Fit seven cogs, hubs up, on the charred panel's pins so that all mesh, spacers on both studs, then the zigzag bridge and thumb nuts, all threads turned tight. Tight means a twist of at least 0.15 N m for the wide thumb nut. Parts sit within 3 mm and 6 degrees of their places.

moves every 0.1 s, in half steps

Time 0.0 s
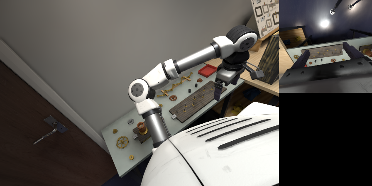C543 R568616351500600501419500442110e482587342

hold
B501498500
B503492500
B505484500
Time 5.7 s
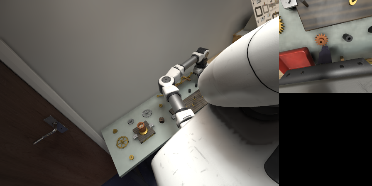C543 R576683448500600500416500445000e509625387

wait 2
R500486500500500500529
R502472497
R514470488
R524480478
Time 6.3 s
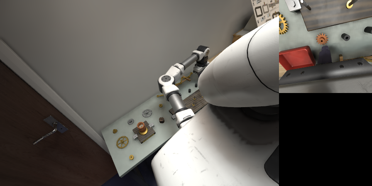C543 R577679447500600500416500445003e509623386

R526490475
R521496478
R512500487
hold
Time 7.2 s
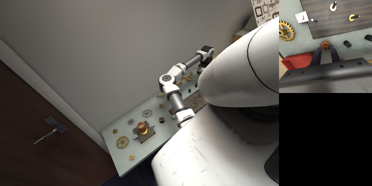C543 R581680442500600500416500445029e510623387

R500524500
R498514499
hold
R499500502
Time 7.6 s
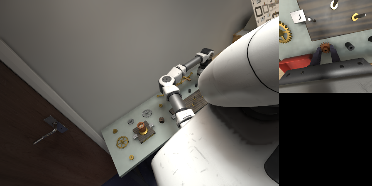C543 R581683442500600500416500445029e509625387

R500500500500500500471
R500500500
hold
hold
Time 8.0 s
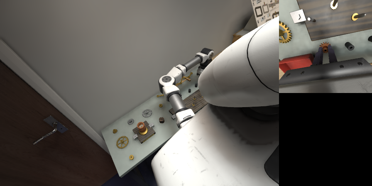C543 R581683442500600500416500445017e509625387

hold
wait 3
R500480500
R500456500
R500426500
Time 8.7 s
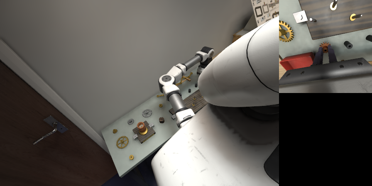C543 R581679442500600500416500445017e509623387

R497412498
R489416484
R476436465
R458466439
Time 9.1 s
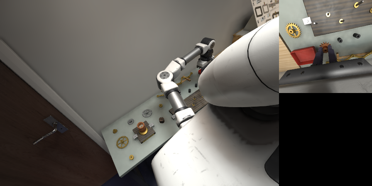C543 R579663439500600500416500446017e506615385

R443486418
R436498405
R434498401e406504456
R432500400498500499500
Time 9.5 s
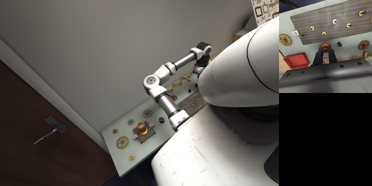C543 R567661421500600501416500446017e488613377

R434504401
R439512411
R450520423
R467528451
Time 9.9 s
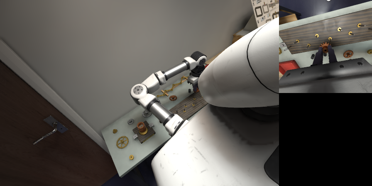C543 R555664403500600501416501446017e472615366

R485530477
R496522492
R500512497
hold
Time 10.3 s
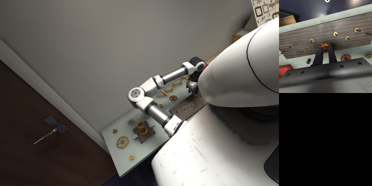C543 R552668400500600500416500445017e469617364

hold
hold
R500502500
R499506502
R498508503
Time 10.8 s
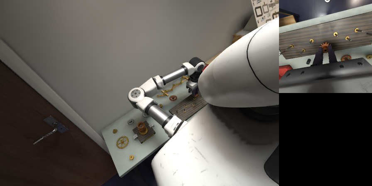C543 R552669400500600500416500446017e469618364

R498510503
R499510502
R500510500
R500510500
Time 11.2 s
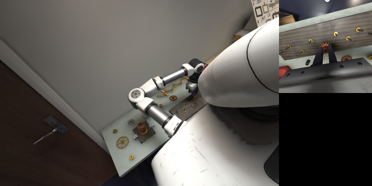C543 R552671401500600500416500446017e469619364

R500510500
R500512500
R500512500
R500512500
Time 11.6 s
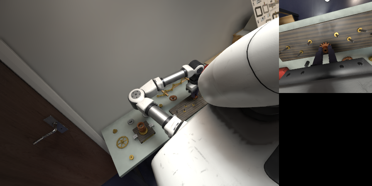C543 R552673401500600500416500445017e469620364

R500510500
R500510500
R500510500
R500510500
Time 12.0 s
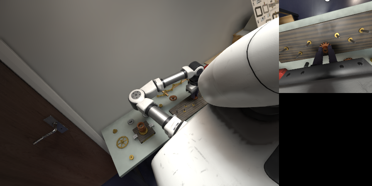C543 R552675401500600500416500445017e469621364

R500510500
R500512500
R500512500
R500508500
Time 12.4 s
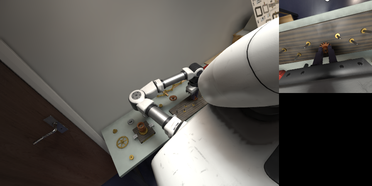C543 R552678401500600500416500445017e469622364

hold
hold
R500500500
hold
hold
hold
R500500500500500500512
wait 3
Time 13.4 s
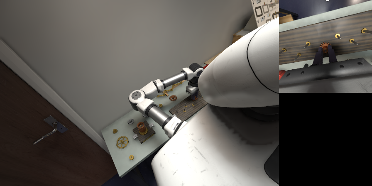C543 R552678401500600500416500445024e469622364

hold
hold
R500494500
R500480500
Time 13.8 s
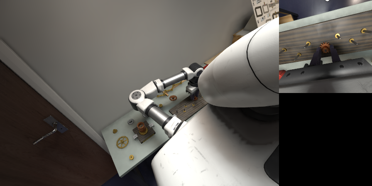C543 R552677401500600500416500445029e468622364

R496462499
R487446498
R468444496
R442462492
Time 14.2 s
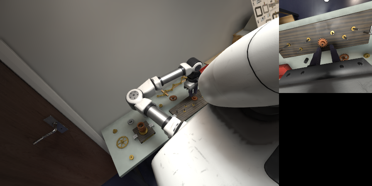C543 R548667400500600500416500446029e467617362

R417482488
R401494486
R393498486
R392500485
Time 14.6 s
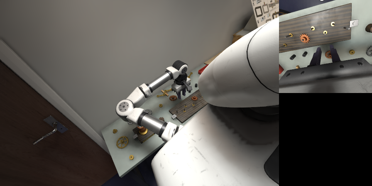C543 R527666397500600500416500446029e455618347

R391500487
R391500487
R392502485
R390502484
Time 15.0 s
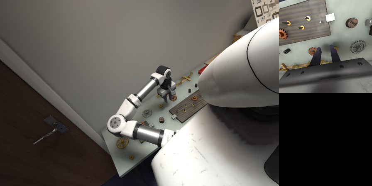C543 R505666394500600500416500446029e446621329

R389500485
R391500487e480484416
R391502487e485482419
R392508485e489494430
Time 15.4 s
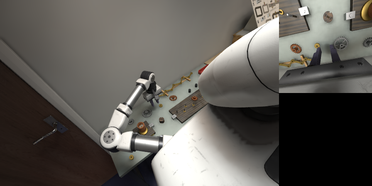C543 R483666391500600500416500446029e442620312

R399520488
R418538489
R442548492
R469544495
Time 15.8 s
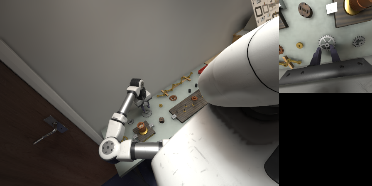C543 R467674388500600500416500446029e441624303

R488532499
R499518502
R502506501
hold
hold
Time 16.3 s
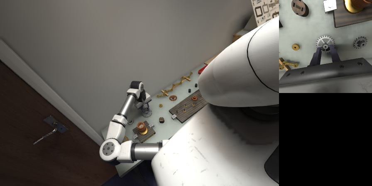C543 R467677388500600500416500446029e440626302

R500514500
R500528500
R500534500501500498500
R500526500
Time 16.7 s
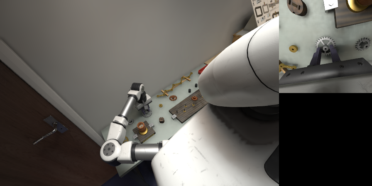C543 R467681389500600500416500445029e440628302

R500516500
hold
hold
R500500500500500500471
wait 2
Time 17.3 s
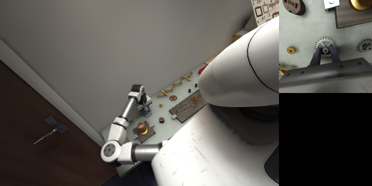C543 R467683388501600500416501445029e440630301

hold
hold
hold
hold
hold
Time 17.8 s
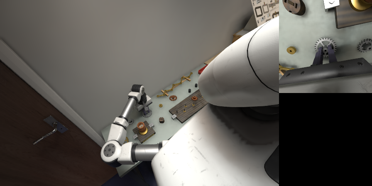C543 R467683388501600500416501445017e440630301

R500482500
R500460500
R500432500500498500500
R503416500
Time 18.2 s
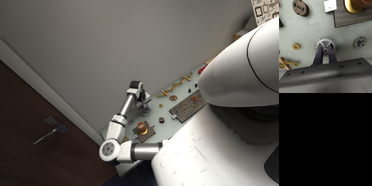C543 R467674388501600500417501445017e441626301

R514420501
R533436499
R563462499500500500500
R588482498499498502500
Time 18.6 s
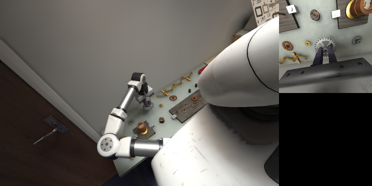C543 R476663388500600500417500445017e441618304

R604494500
R610498499
R611500497
R611500497501498498500
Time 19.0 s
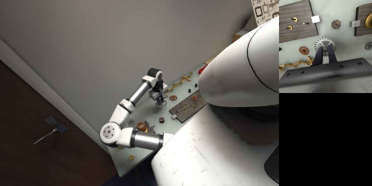C543 R498662388499600500417500444017e443615315

R611498497
R612498500
R612500500
R611500497498498499500
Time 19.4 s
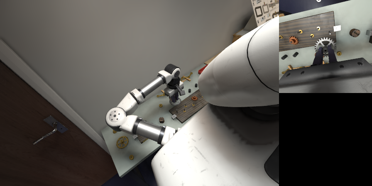C543 R521662388500600501418500443017e448611331

R611502497
R608504498
R597514500
R580522499
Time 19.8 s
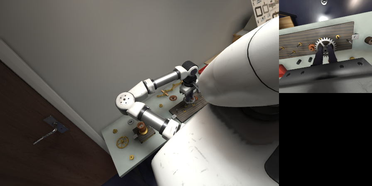C543 R542664388500600500418500443017e458607348

R550530500500498500500
R523530499
R506520499
R500508500
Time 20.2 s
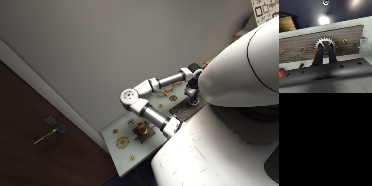C543 R547669388500600500419500442017e462609354

hold
hold
R500500500
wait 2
R500504500500502500500
R500508500500504500500
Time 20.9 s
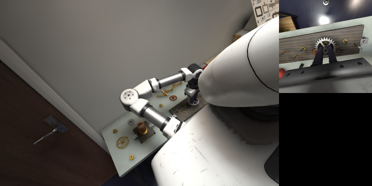C543 R547670388500600500418500442017e462609354

R500510500
R500510500
R500510500
R500510500
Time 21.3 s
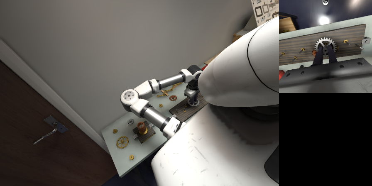C543 R547672388500600500418500443017e462610355

R500510500
R500512500
R500512500
R500510500
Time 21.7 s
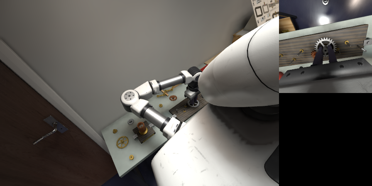C543 R547675388500600500418500443017e462611355

R502510501
R502510501
R500510500
R500510500
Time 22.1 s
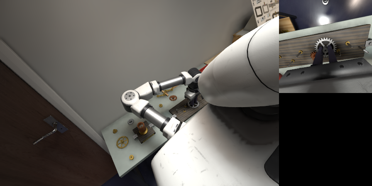C543 R547677388500600500418500443017e462612355

R500512500
R500510500
hold
R500500500
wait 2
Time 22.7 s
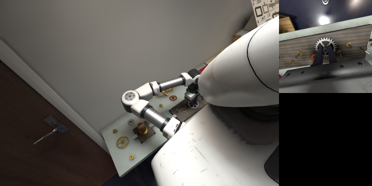C543 R547678388500600500418500443017e462613356

hold
hold
hold
R500500500500500500512
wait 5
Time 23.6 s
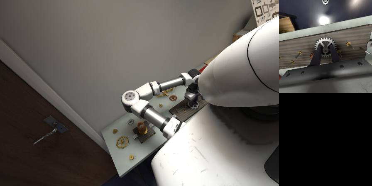C543 R547678388500600500418500443029e462613356

R500492500
R500476500
R491458498
R471446496500498500500
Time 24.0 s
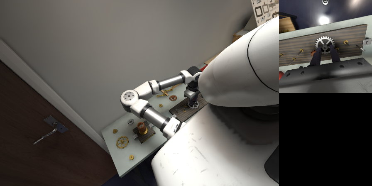C543 R546672388500600500418500443029e462611354

R444448491500496500500
R416462485500494500500
R398480480
R389492478498496499500
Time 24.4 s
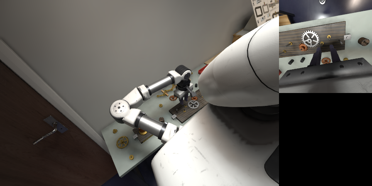C543 R528665385500600500419500441029e452609339

R388498480498494499500
R388500480500494500500
R389502478502494501500
R389502478
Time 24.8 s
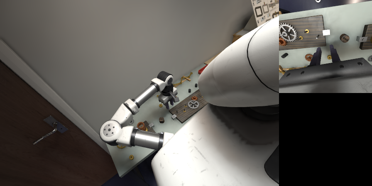C543 R505665380501600501422501437029e443613316

R388502480499496502500
R388500480499494502500
R388500480499494502500
R389500478500494500500
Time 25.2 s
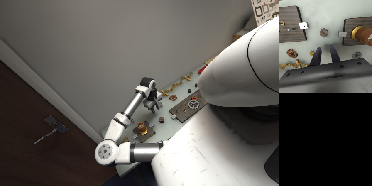C543 R483665376501600500424500435029e441617297

R388502480500494500500
R388502480
R388502480499496502500
R388500480499494502500
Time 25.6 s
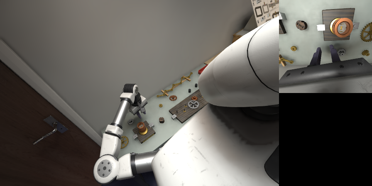C543 R460666371501600500426501432029e442620284

R388500480500494503500
R388500480502494501500
R387500479502494501500
R387500479499494502500
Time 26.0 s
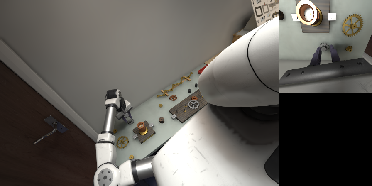C543 R437666367501600500429501429029e443622277

R388504480499496502500
R390508481499496502500
R397518481500494503500
R415536484
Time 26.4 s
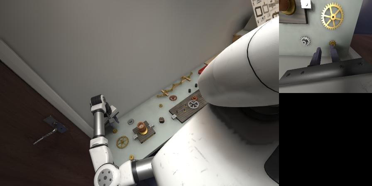C543 R415668362501600500432500427029e443622277

R438550489500496500500
R466548495500498500500
R488536499
R499518502
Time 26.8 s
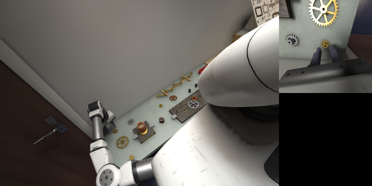C543 R409677361501600500433500426029e443627277

hold
hold
hold
R501514498
R502526497
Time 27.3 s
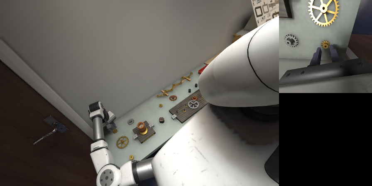C543 R409678361500600500433500426029e443627277

R502532497
R501526498
R500516500
R500506500
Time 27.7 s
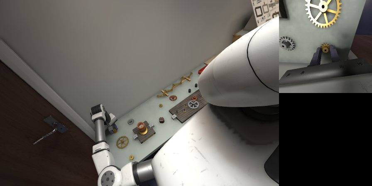C543 R409683361501600500433500426029e443630277

hold
R500500500499500502471
hold
hold
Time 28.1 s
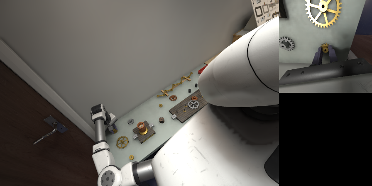C543 R409683361500600499433499426016e443630277

hold
hold
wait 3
R502482501
R506462502
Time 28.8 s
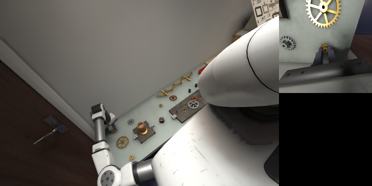C543 R409681361500600499433499426016e443629277

R521436505
R541426508501502498500e501474498
R567428514
R586444518501502498500
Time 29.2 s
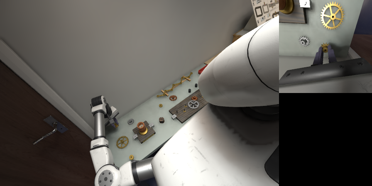C543 R419667363500600500432500427016e443624276

R601460522500502500500
R608474522500504500500
R611486525
R611492525
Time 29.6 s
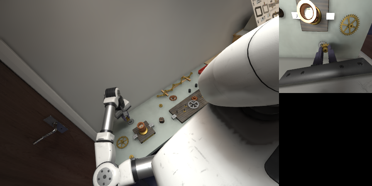C543 R441662368499600500431499428016e443620278

R612496523500502497500
R611500522500504497500
R611500525
R611500525
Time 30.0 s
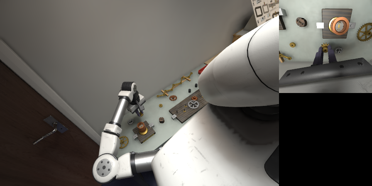C543 R463662373500600500430500429016e442618284

R611500525500502500500
R609500523500504500500
R609500523
R611500522500504497500
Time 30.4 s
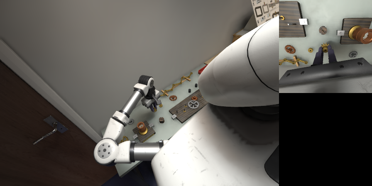C543 R486662378499600500428499430016e442615297

R611498522
R609498523
R611502525500502500500
R609504523500504500500
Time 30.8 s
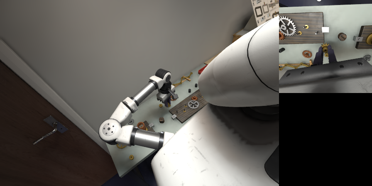C543 R508662383499600500427499432016e444611316

R609506523
R608508522
R596516521501502498500
R580520517501504498500
